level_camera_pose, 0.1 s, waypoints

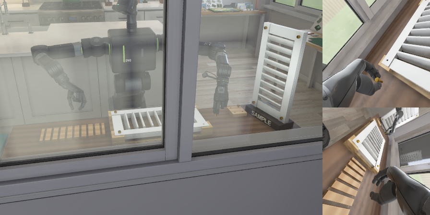R -426 711 1416, 2 91 -42, 100 0 5, 23, tips 15 28 125, 24 65 125, 6 66 126, -10 40 66, -22 39 59. L 311 770 1509, 0 100 0, 23 0 97, 9, tips 15 -35 124, 23 -59 125, 7 -58 125, -10 -42 58, -22 -41 52. Base. Camera 1653, 1 45 89, 100 -1 0
R394678604502591458600500505023t500500500i500500500m500500500r500500500l500500500 L578692627500600500523500597009t500500500i500500500m500500500r500500500l500500500 B500500500

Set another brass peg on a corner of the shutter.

R394678604501591458600500504024t499499500r500501500l501500499 L567692619500600500536500593000t500494498i500503500m500503499l501501501
